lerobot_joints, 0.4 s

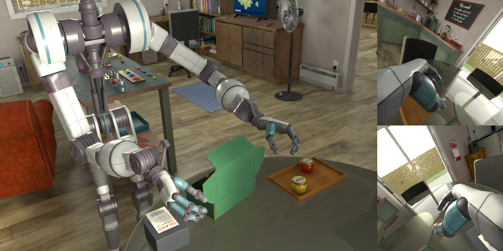R joints 25 -6 -16 92 -7 -41 76, 797 69 169, 51 70 -50, 81 -59 0, 42, tips 21 27 153, 30 89 155, 6 89 154. L joints 4 52 -7 103 -2 -34 130, 685 516 170, 78 -38 -50, -44 -90 0, 42, tips 21 -27 153, 30 -89 155, 6 -89 154. Torso joints 550. Camera 1587 -345 881, -81 40 -43, 48 88 -8
{"right_j1.pos": 25.4, "right_j2.pos": -6.2, "right_j3.pos": -16.0, "right_j4.pos": 92.2, "right_j5.pos": -6.9, "right_j6.pos": -41.2, "right_j7.pos": 75.8, "right_grip.pos": 35, "right_thumb_x.pos": 20.9, "right_thumb_y.pos": 26.9, "right_thumb_z.pos": 153.5, "right_index_x.pos": 29.7, "right_index_y.pos": 89.1, "right_index_z.pos": 154.9, "right_middle_x.pos": 6.0, "right_middle_y.pos": 89.2, "right_middle_z.pos": 154.3, "left_j1.pos": 4.3, "left_j2.pos": 51.9, "left_j3.pos": -6.6, "left_j4.pos": 103.3, "left_j5.pos": -2.5, "left_j6.pos": -34.5, "left_j7.pos": 130.4, "left_grip.pos": 36, "left_thumb_x.pos": 21.1, "left_thumb_y.pos": -26.5, "left_thumb_z.pos": 153.4, "left_index_x.pos": 30.0, "left_index_y.pos": -89.2, "left_index_z.pos": 154.6, "left_middle_x.pos": 5.9, "left_middle_y.pos": -89.3, "left_middle_z.pos": 154.3, "t1.pos": 550.0}

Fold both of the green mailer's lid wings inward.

{"right_j1.pos": 23.6, "right_j2.pos": -4.9, "right_j3.pos": -19.5, "right_j4.pos": 95.7, "right_j5.pos": -9.9, "right_j6.pos": -42.8, "right_j7.pos": 80.3, "right_grip.pos": 35, "right_thumb_x.pos": 20.6, "right_thumb_y.pos": 26.3, "right_thumb_z.pos": 153.5, "right_index_x.pos": 29.6, "right_index_y.pos": 89.2, "right_index_z.pos": 154.9, "right_middle_x.pos": 6.0, "right_middle_y.pos": 89.5, "right_middle_z.pos": 154.4, "left_j1.pos": 3.0, "left_j2.pos": 50.3, "left_j3.pos": -6.2, "left_j4.pos": 107.1, "left_j5.pos": -4.5, "left_j6.pos": -37.5, "left_j7.pos": 130.7, "left_grip.pos": 36, "left_thumb_x.pos": 21.0, "left_thumb_y.pos": -26.4, "left_thumb_z.pos": 153.1, "left_index_x.pos": 29.9, "left_index_y.pos": -89.4, "left_index_z.pos": 154.7, "left_middle_x.pos": 6.0, "left_middle_y.pos": -89.2, "left_middle_z.pos": 155.0, "t1.pos": 549.5}
